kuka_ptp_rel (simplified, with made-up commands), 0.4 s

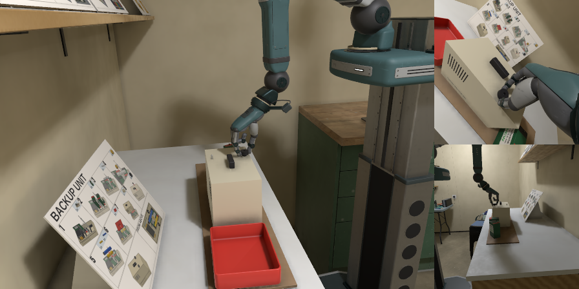R joints -2 51 131 -40 -2, 484 31 186, 0 -3 -100, 100 7 0, 8, tips 11 31 125, 19 64 126, 6 43 70. Torso joints 953. Camera 785 1007 587, -20 -92 -35, -97 23 -5

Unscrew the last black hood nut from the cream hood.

GRIP(0.0)
SET_thumb({thumb_x -2.1, thumb_y 3.8, thumb_z 0.6})
SET_index({index_x 3.8, index_y -2.3, index_z -0.5})
